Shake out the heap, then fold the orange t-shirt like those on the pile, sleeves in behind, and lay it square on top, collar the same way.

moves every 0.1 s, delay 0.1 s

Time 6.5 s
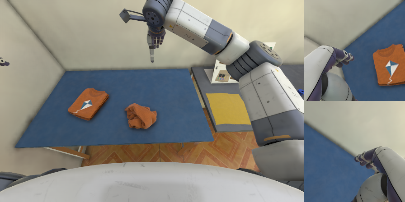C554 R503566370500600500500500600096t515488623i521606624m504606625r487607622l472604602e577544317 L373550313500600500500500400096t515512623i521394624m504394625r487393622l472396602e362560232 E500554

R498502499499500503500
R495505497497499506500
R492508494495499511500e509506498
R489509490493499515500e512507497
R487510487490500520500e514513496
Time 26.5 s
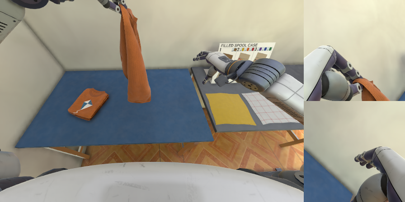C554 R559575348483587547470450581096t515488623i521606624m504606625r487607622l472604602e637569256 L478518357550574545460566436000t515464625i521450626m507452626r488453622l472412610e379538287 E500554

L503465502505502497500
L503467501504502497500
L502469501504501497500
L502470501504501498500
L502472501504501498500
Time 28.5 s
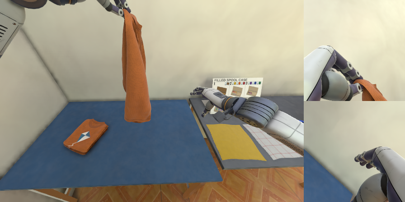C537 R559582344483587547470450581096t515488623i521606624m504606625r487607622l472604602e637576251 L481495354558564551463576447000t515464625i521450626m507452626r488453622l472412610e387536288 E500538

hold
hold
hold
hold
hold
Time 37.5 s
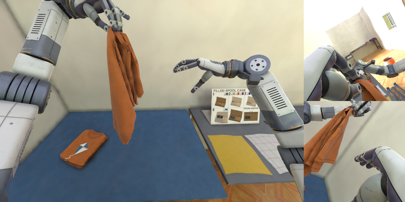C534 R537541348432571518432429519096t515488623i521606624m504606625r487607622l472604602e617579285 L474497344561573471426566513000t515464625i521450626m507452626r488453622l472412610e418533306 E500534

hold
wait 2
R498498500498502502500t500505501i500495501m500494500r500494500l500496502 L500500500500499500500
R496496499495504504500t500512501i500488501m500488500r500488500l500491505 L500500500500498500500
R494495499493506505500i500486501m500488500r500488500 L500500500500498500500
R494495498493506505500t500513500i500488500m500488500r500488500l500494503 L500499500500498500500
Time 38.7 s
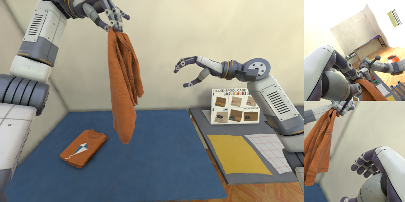C534 R532537347425564517446426540050t515514624i521579626m504580625r488580622l472584609e619579283 L474497344563573474426566509000t515464625i521450626m507452626r488453622l472412610e416534306 E500534

R491493497490508508500t500507500i500494500m500495500r500495500l500490500 L501500500500497500500
R491492498489509509500t500502500i500496500m500496500r500496500l500495500 L501500500500497500500
R490492498489510509500t500502500 L501500500500497500500
R490491498489510509500t500503499i500496499m500497499 L501500501500497500500
R489491497488510509500t500501500i500499500m500499500 L501499501500496500500
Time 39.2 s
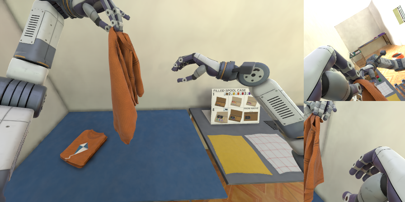C534 R527533347420556519464429560033t515522624i521570626m504570625r488571622l473572609e622575280 L475497344564574478425566505000t515464625i521450626m507452626r488453622l472412610e413536305 E500534

R489491497487511510500 L501499500500496500500
R488491497487511510500i500502500 L501500500500496500500e491501496
R487490497487511511500i500501500 L501500500500496500500
R487490497487511511500 L501500500500496500500
R487490497486511511500e490498513 L501500500500496500500
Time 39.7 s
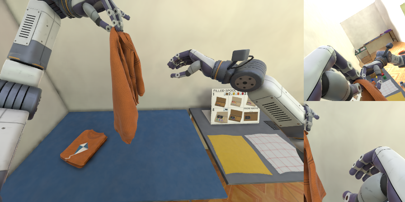C534 R521528345415547523488440579032t515523624i521570625m504570625r488570622l473572609e623571281 L475497345565574482425566500000t515464625i521450626m507452626r488453622l472412610e410537304 E500534

R489490497486511510500 L501500501500496500500
R489490497487511510500 L501500501500496500500
R489491497488511510500 L501500500500496500500
R488491497488511510500 L501500500500496500500
R489491497488511509500 L501500500500497500500
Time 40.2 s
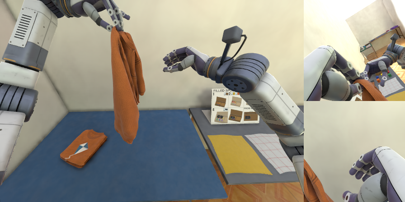C534 R515523344412537530513458590032t515523624i521570625m504570625r488570622l473572609e617570288 L476496345566574486425566495000t515464625i521450626m507452626r488453622l472412610e408538303 E500534

R489491497489510509500 L501500501500497500500
R490492498490509508500 L501500501500497500500
R490493498490508508500 L500499500500497500500
R491493498490508507500 L500500500500497500500
R492494497491507506500 L500500500500497500500
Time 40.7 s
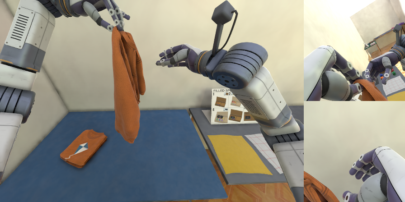C534 R510519343413530538532479592032t515523624i521570625m504570625r488570622l473572609e607567297 L476496345567574490426566491000t515464625i521450626m507452626r488453622l472412610e406538302 E500534

R492494498492506506500 L501500500
R493494498493506506500 L501499500500498500500
R493495499493506506500 L501500500500498500500
R493495498493506505500 L501500500500498500500
R493495498494506504500 L501500500500498499500
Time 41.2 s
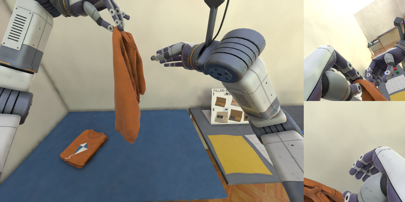C534 R507516343414527543544495590032t515523624i521570625m504570625r488570622l473572609e598562303 L477497346567574493426566488000t515464625i521450626m507452626r488453622l472412610e404539302 E500534

R496496498496504503500
L500500500500499500500
L500499500
hold
hold
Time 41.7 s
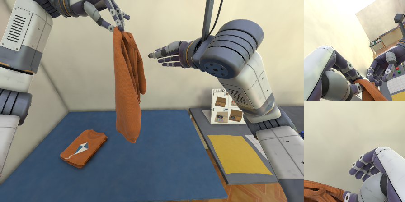C534 R506515342415526546548500588032t515523624i521570625m504570625r488570622l473572609e594560306 L477496346568573494426567487000t515464625i521450626m507452626r488453622l472412610e404539301 E500534

hold
hold
hold
hold
hold
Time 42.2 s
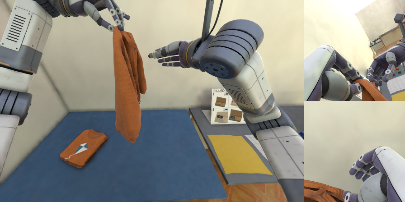C534 R506515342415526546548500588032t515523624i521570625m504570625r488570622l473572609e594560306 L477496346568573494426567487000t515464625i521450626m507452626r488453622l472412610e404539301 E500534

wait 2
R495502503
R491503506
R486505509
R484506510e491500504
R482507511
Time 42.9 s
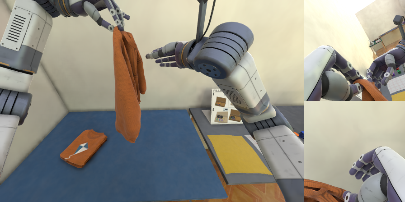C534 R503516344415526546548500588032t515523624i521570625m504570625r488570622l473572609e592560307 L477496346568574494426566487000t515464625i521450626m507452626r488453622l472412610e404539301 E500534

R481506511
R481506511
R482506510
R486506509
R489505507
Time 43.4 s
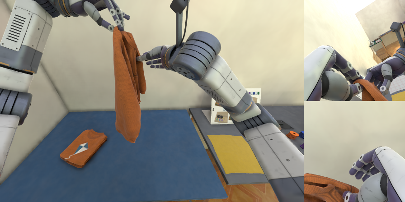C534 R494519349415526546548500588032t515523624i521570625m504570625r488570622l473572609e585561309 L477496346568574494426566487000t515464625i521450626m507452626r488453622l472412610e404539301 E500534

R493503504
hold
hold
hold
hold
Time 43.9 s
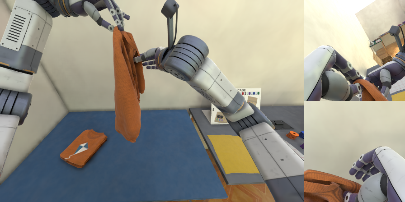C534 R490520351415526546548500588032t515523624i521570625m504570625r488570622l473572609e582561310 L477496346568573494426566487000t515464625i521450626m507452626r488453622l472412610e404539301 E500534

hold
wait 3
Rt500505500i500495500m500495500r500495500l500495500
hold
R499500500t500505500i500495500m500495500r500495500l500495500
R498500500t500504500i500495500m500495500r500495500l500495500
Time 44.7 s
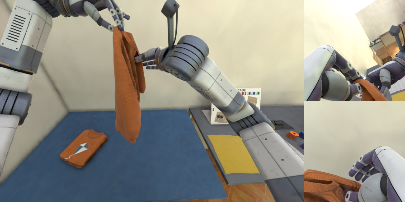C534 R491520351415526546548500588023t515527624i521566625m504566625r488566622l472568609e583561310 L477496346568573494426566487000t515464625i521450626m507452626r488453622l472412610e404539301 E500534

Rt500504500i500495500m500495500r500495500l500495500
R498500499t500504500i500494500m500495500r500495500l500495500
R498501499t500504500i500494500m500495500r500495500l500495500
Rt500504500i500494500m500495500r500495500l500495500
Rt500504500i500494500m500495500r500494500l500495500
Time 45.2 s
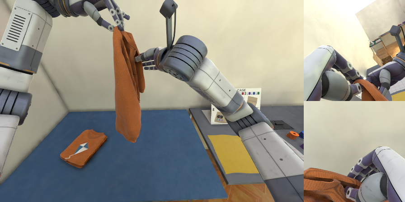C534 R490520351415526546548500588010t515533624i521558626m504558626r488559622l472561609e582561310 L477496346568573494426566487000t515464625i521450626m507452626r488453622l472412610e404539301 E500534

Rt500505500i500494500m500494500r500494500l500495500
Rt500505500i500494500m500494500r500494500l500495500
Rt500505500i500493499m500494500r500494500l500495500
Rt500505499m500494499r500494500l500494500
Rt500507499
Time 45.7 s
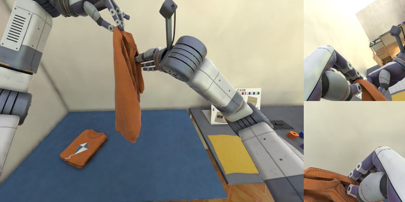C534 R490520351415526546548500588000t515537625i521551626m504551626r487550622l472553609e582561310 L477496346568573494426566487000t515464625i521450626m507452626r488453622l472412610e404539301 E500534

Rt501513496i499492497m500497498
Rt502524490i498486494m501494496
Rt504535483i497480491m501490495
Rm501490495
Ri498479490
hold
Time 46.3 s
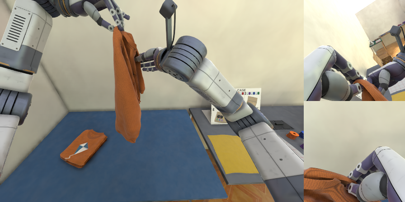C534 R490520351415526546548500588000t514539625i522550626m504549626r487547622l472549609e582561310 L477496346568573494426566487000t515464625i521450626m507452626r488453622l472412610e404539301 E500534

Rt505534483
hold
Ri498479490
hold
hold
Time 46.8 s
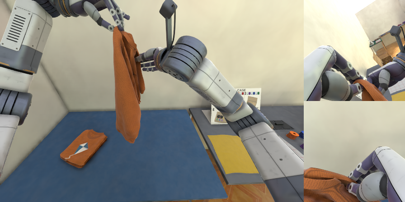C534 R490520351415526546548500588000t514540624i521551626m504549626r487547622l472549609e582561310 L477496346568573494426566487000t515464625i521450626m507452626r488453622l472412610e404539301 E500534

hold
R502498501499499498500 L500501500
R505497501498497495500 L500502500
R508495501497497493500 L500503501500499500500
R509495501497496493500 L500503501
R509493501497496492500 L500503501500499500500
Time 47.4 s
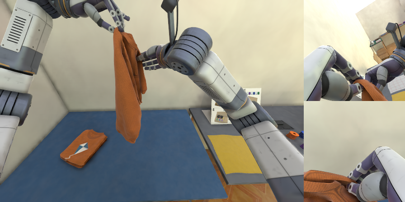C534 R492519351416533542545500589000t514540624i522551626m504549626r487547622l472549609e583559310 L477497346568573494427566486000t515464625i521450626m507452626r488453622l472412610e403540301 E500534

R509493501496495491500e508483498 L500504501500499500500
R509491501495495490500e507479498 L500505501e498502500
R509490501495495489500 L500506501500498500500e496503499
R509489501495494488500 L500506501
R509487501496493488500m501490494 L500506502500498500500
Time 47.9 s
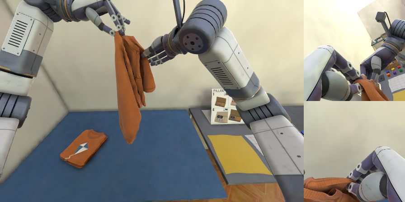C534 R496516352419549532537500593000t514540624i522551626m504549626r487547622l472549609e586551309 L477500347568574496427566485000t515464625i521450626m507452626r488453622l472412610e402542301 E500534

R507488501496493488500 L499506501
R506488501496493488500 L499506501500499500500
R505487500497493488500 L499506501500499500500
R505487500497494489500 L499506501500498500500
R504488500498495490500 L499506500
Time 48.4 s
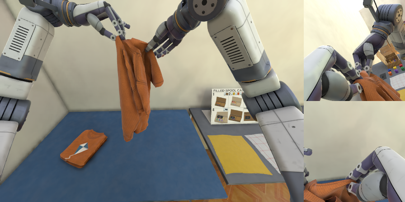C534 R500511351428567519525500597000t515540624i522551626m506550626r487547622l472549609e585541308 L477503347568574497427566483000t515464625i521450626m507452626r488453622l472412610e400544300 E500534

R503490500498496492500 L499505500
R502491500498496493500 L499505500
R502492501498496494500 L499504501500499500500
R502494501499497496500
R501498500
